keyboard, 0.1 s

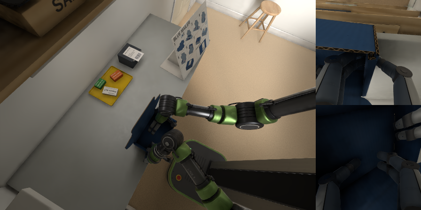R 50 786 182, -34 83 -44, -50 -56 -66, 32, tips 0 -24 145, 12 25 147, -12 25 146. L 20 793 60, -26 96 14, -48 0 -88, 4, tips 0 10 142, 12 -11 143, -12 -10 145. Base. Camera 1617, 8 92 38, 100 -9 0

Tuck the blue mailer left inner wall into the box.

R> z24 L> i1 x4 thumb 0 3 1 index 0 -1 1 middle 0 -2 1
